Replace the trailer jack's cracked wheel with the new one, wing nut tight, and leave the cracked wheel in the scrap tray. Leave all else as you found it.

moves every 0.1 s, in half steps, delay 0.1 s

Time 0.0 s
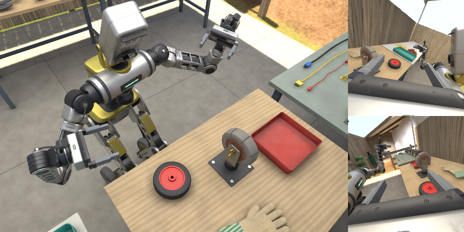C550 R457665361590507544544501410110e391727360 L545642453457507410410487541110e553708515

hold
R500494500 L500494500
R500482500e500482500 L500480500e500482500
R500466500e500464500 L500464500e500464500
R500454500e499454498 L500454500e501454502
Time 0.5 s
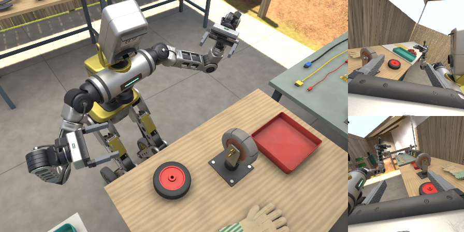C550 R457662361590507544544501410110e391726360 L545639452457507410410487541110e553706515

R500450500e500452496 L500452500e503452501
R500452500e500454496 L500454500e502454499
R500460500e500460500 L500460500e500460500
R500472500e501470506 L500470500e496470500
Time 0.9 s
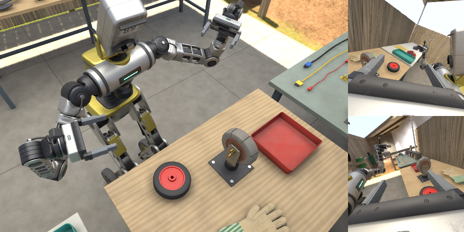C550 R457651361590507544544501410110e391715359 L545629452457507410410487541110e554696515

R500486500e502484510 L500486500e496484500
hold
L500500500
hold
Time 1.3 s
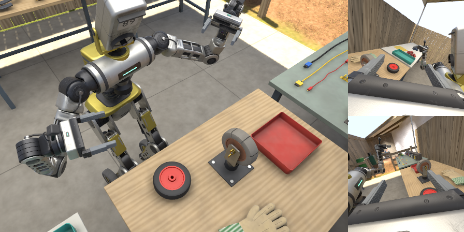C550 R457649361590507544544501410110e391711360 L545626453458507410410487541110e553692515

hold
hold
L499500498
L497500493502502499500
L493502485503504497500
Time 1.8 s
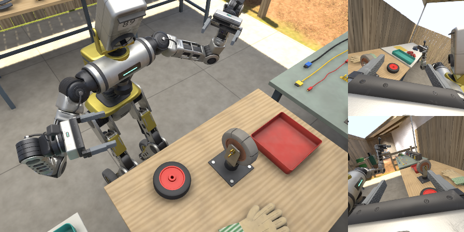C550 R457648361590507544544501410110e391711360 L545626452457507410410487542110e553691515

L492504477502506495500
L489506470504508494500e506486495
L483508464505510491500e507480497
L480510456506510489500e509478491
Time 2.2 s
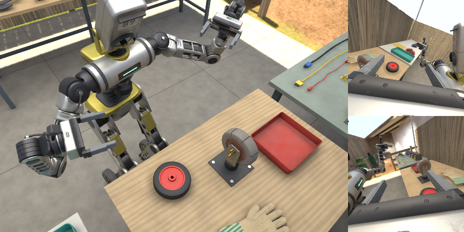C550 R457648361590507544544501410110e391711360 L542627447453512413412490546110e554689513

L478514451508512490500e510478489
L477520449510512489500e511472491
L474524448509512487500e510470493
L474528448509512487500e509470491
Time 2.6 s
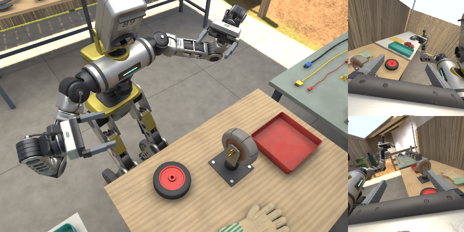C550 R457648361590507544544501410110e391711360 L536632434446523419416495555110e557682511

L477534449511512486500e508468490
L479538450511512486500e507468492
L481544454511510486500e506468495
L483546457511508486500e505468498
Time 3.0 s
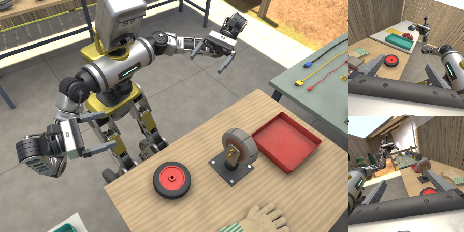C550 R457649361590507544544501410110e391711360 L531640423442536427421498562110e559676509

L487548462512508488500e505468496
L491548467512508488500e504470498
L495550474510506489500e502472504
L497546479509504491500e501476502
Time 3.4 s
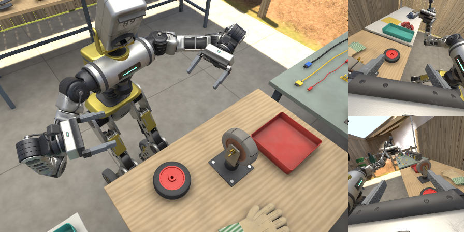C550 R457648361590507544544501410110e391711360 L529649416442547434425500566110e559670508

L501542482509502491500e502480499
L502538486507502492500e501480502
L505532491507502492500e501484502
L504524494e503488501
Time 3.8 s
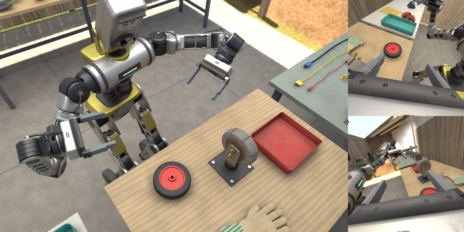C550 R457648360590507544544501410110e391711360 L529659412443554438426500568110e560666509

L502520495503500497500e497494503
L501512497504500498500e499494498
Le500496500
hold
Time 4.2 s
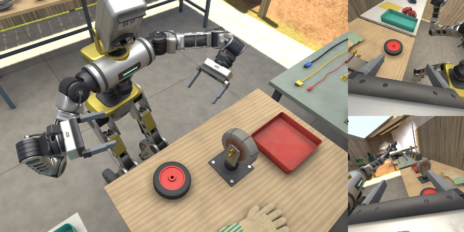C550 R457649361590507544544501410110e391711360 L530662411444557440427500568110e560664509

hold
hold
B500500499
B500500494
B500500487
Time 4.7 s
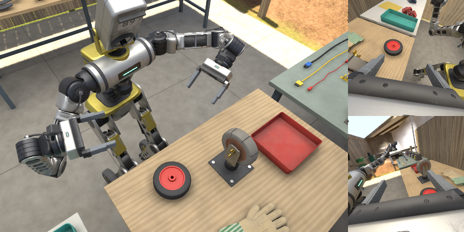C550 R456648361590507543543501410110e391711361 L530662411444557440427500568110e560663508

L500500500 B500500479
B500500471
R498500501 L499500498 B500500463
B500500456
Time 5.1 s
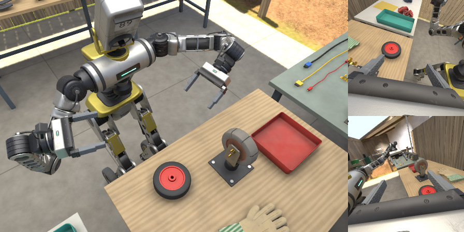C550 R449648360593507537537501407110e385711363 L526662405440557444432500573110e562663501

B500500450
B500500444
B500500438
R497500499 B500500434
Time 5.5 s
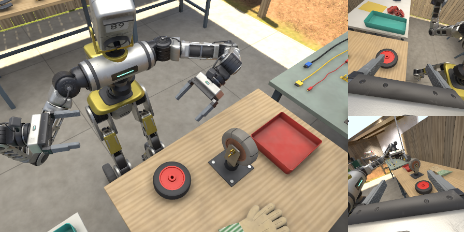C550 R431648360597507521521501402110e370711373 L515662391432557455445500583110e566663482

B500500430
B500500426
B500500422
B500500421
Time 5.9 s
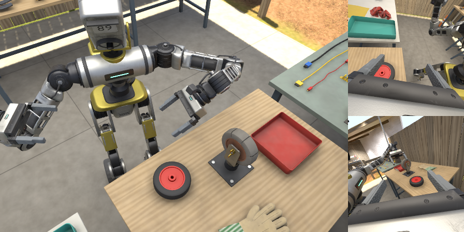C550 R408648364600507499499501400110e352711390 L497662376423557471465500594110e567663454

L498500501 B500500420
B500500419
B500500419
B500500420
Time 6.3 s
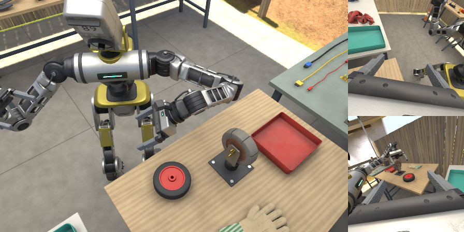C550 R384648375596507474474501403110e336711414 L473662365419557491489500599110e561663423

B500500422
B500500424
B500500428
B500500432
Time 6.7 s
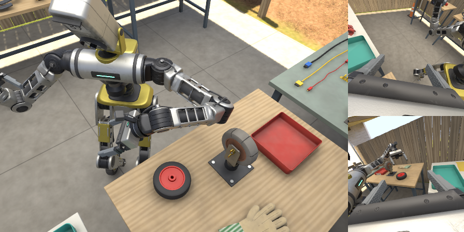C550 R364648390588507452452501412110e327711440 L448662360419557511513500599110e547663394

B500500436
B500500441
B500500448
R502500499 L502500499 B500500454
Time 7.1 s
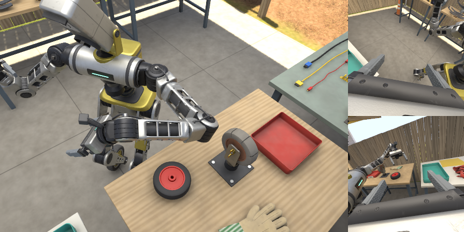C550 R351648406577507436436501423110e325711463 L428662360422557526532500595110e531663374

B500500460
B500500468
B500500475
B500500483
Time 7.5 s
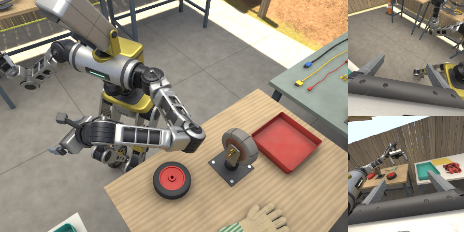C550 R345648416569507428428501431110e325711477 L416662362426557535542500591110e519663364

R501500497 L502500499 B500500491
B498500497
B493500500
B484500500
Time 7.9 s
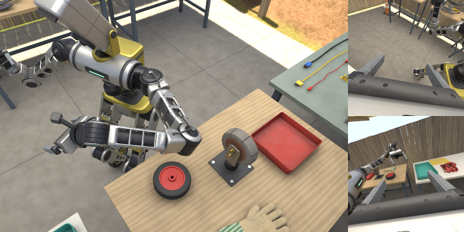C550 R345649419567507426426501433110e326711482 L414662363427557537545499589110e516663361

B475500500
B466500500
B459500499
B452500499
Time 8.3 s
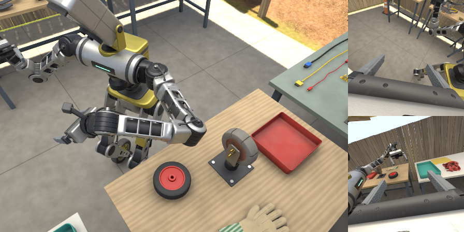C550 R350649430567507426426501433110e331711491 L419662374427557537545499589110e520663370

B446500499
B441500499
B437500499
B434500500
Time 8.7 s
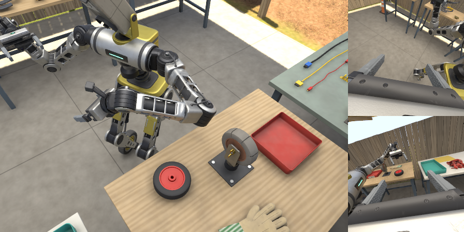C550 R361648452567507426426501433110e341711512 L430662396427557537545500589110e530663391

B433500500
B432500499
B432500499
B434500499
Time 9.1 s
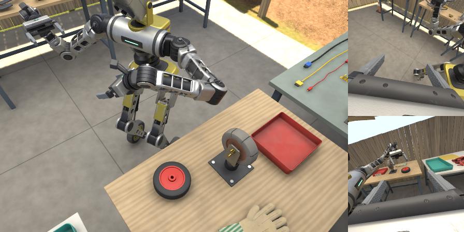C550 R376648483567507426426501433110e358711546 L445662426427557537545500589110e547663425

B437500499
B441500499
B446500499
B452500500
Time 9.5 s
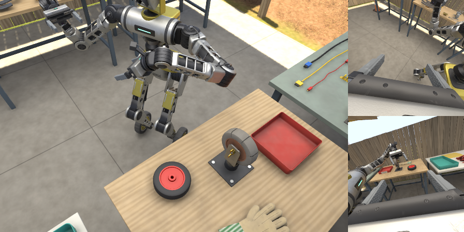C550 R387648505567507426425501433110e368711565 L456662448427557537545500589110e556663443

B458500500
B466500500
B474500499
B483500499
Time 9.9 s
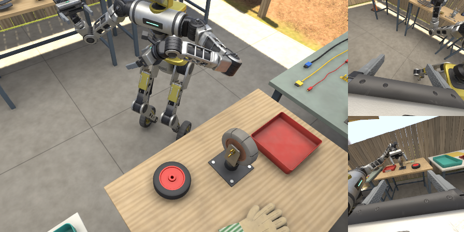C550 R395648520567507426425501433110e376711582 L464662464427557537545500589110e565663460

B492500500
B499500503
B505500509
B509500518
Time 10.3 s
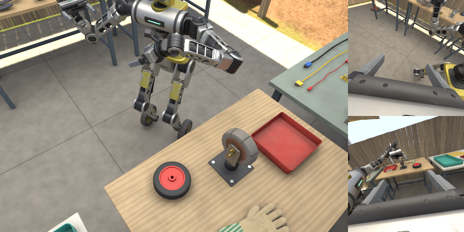C550 R397648522567507426426501433110e378711586 L466662466427557537545500589110e567663464

B513501527
R501500497 L502500499 B518501535
B522501543
B525501550
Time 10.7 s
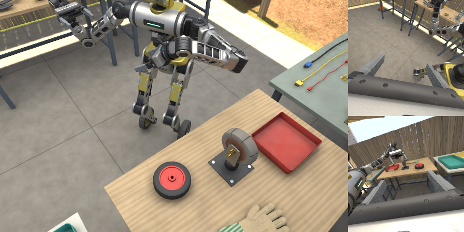C550 R399648507573507432432501426110e375711571 L473662458424557530537500593110e573663465

B528501557
L502500499 B532502563
B534502568
B536502572
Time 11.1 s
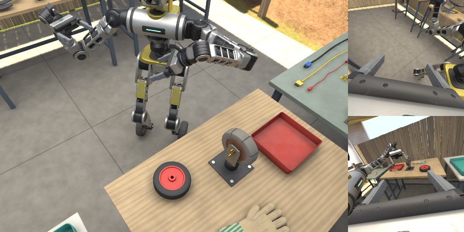C550 R408648475586507449449501414110e371711530 L491662442419557513516500599110e588663471

B538503575
R502500499 B540503578
B540503580
B540503580
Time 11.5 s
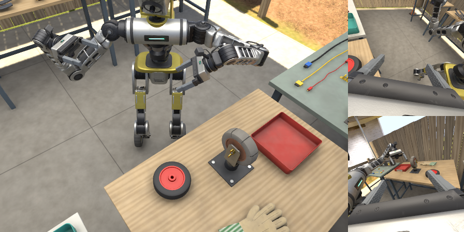C550 R424649445595507468468501405110e375711497 L511662430418557496495500600110e599663477

L501500502 B540503579
B539503578
B538503576
B536503572
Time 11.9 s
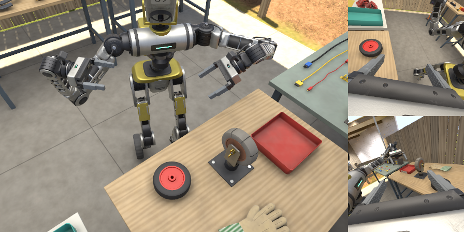C550 R449649416599507492492501400110e390711454 L538662423421557477471500596110e612663490

B534502567
B531501562
B528501557
R498500501 B525501550
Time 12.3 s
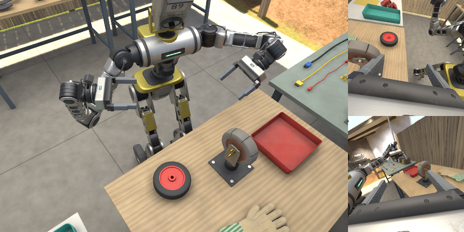C550 R476649396599507513513501401110e411711420 L561662421428557461452500588110e620663503

L500500500 B522501542
B518501534
L497500499 B513501526
B508500518
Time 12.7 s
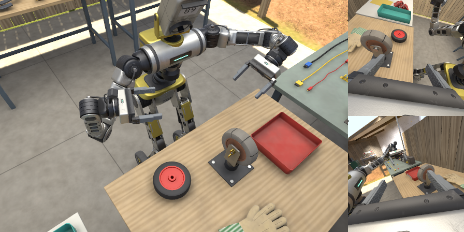C550 R494649388597507525525501403110e428711402 L576662423433557453442500581110e624663511

R496498502 B504500509
hold
hold
hold
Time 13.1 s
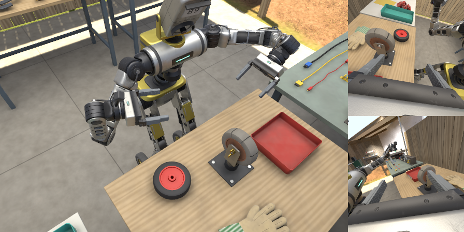C550 R497648386596507527527501404110e432711398 L578662423434557451440500580110e625663514

hold
R504502498500500500460 L501502497500500500460
R516514493500496500460 L501508488500500500460
R533528481499492498460 L503516477500500500460
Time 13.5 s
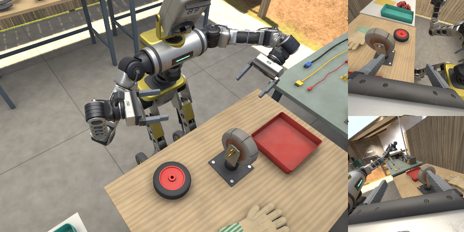C550 R497649386596507527527501404089e432711398 L578663423434557451440500580093e625663514

R550542470501490497464 L506524464500498500465
R563554465501486497500 L508530455
R569560460501484497500 L509534448
R573562458501484497500 L508538441
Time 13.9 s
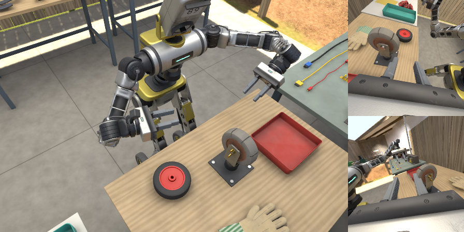C550 R509659380593505537537501407038e439714398 L579668414435557450439500580042e624665508

R576564459501486497500 L509542439
R576564459501486497500 L509542439500498500500
R573562458501484497500e565496484 L508538441
R571562459499484498500e569488482 L507536444
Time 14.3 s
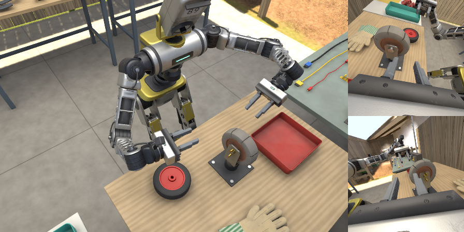C550 R526673370588502548548501412038e450716396 L581677401435557450439499579042e622669497

R569560460499486498500 L508532450499498498500
R566556461502486499500 L507528457
R556548468502488499500 L504524465
R547540474499492498500 L505520472500498500500
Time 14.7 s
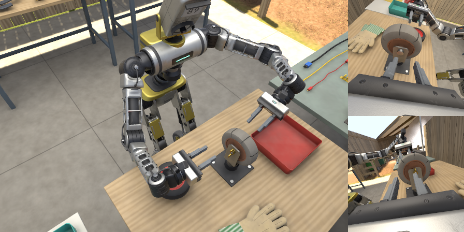C550 R541686362581500559559501419038e465711391 L583684390435558450439500579042e619671488

R533530481499494498500 L503514479
R520520486500496500500 L501510484
R512510492 L500504491
R505504496 L501502497
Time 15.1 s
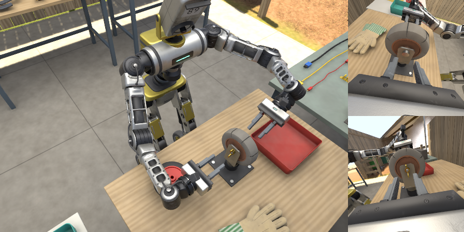C550 R548692358578500562562500422038e473705388 L583687386436558449438500578042e618672484

L502500499
R502500499
hold
R500500500
hold
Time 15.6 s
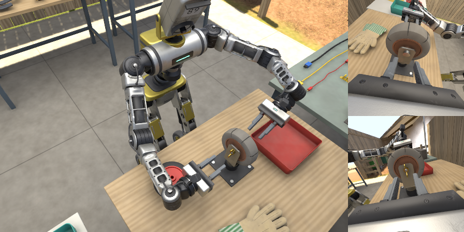C550 R548692358578500562562500422038e474705387 L584687386436558449438500578042e617672484

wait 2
Re481494491
Re467486484
Re468482484
Re471482485
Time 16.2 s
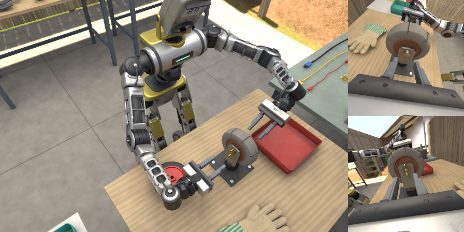C550 R548692358578500562562500422038e470703386 L584687386436558449438500578042e617672484

Re471480485
Re473476484
Re475474485
Re480474485
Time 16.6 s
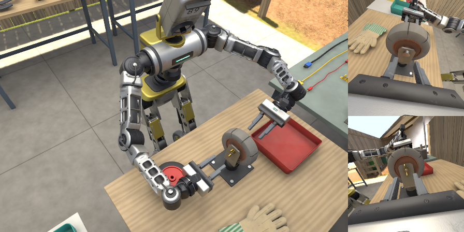C550 R548692358578500562562500422038e464699382 L584687386436558449438500578042e617672484

Re483474486
Re485472487
Re486472489
Re488472488
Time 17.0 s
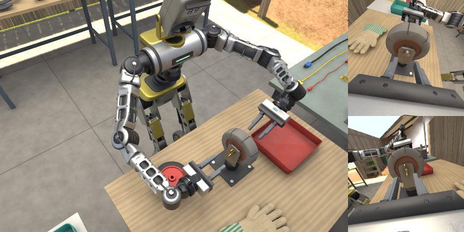C550 R548692358578500562562500422038e460693380 L584687386436558449438500578042e617672484

Re491474489
hold
hold
hold
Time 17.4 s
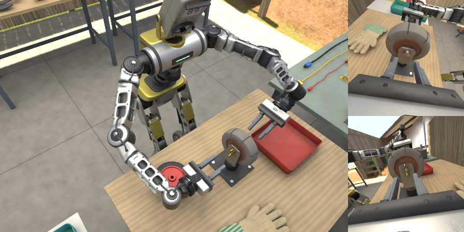C550 R548692358578500562562500422038e458688378 L584687386436558449438500578042e617672484

R517500514501500502500 L486512489498500501500
R535500528 L472524478
R542500534503498501500 L472526478
R539500533503500501500 L476520482
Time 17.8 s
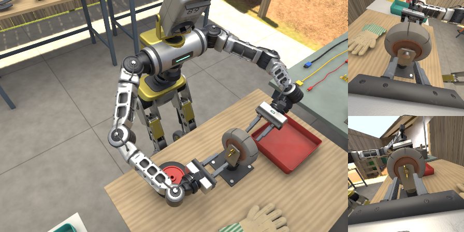C550 R552692361578500562562501422038e458689378 L581690383436557449438500578042e616674482

R535502528 L483518486
R528502522 L486514489
R524500518 L492506493
R518500516
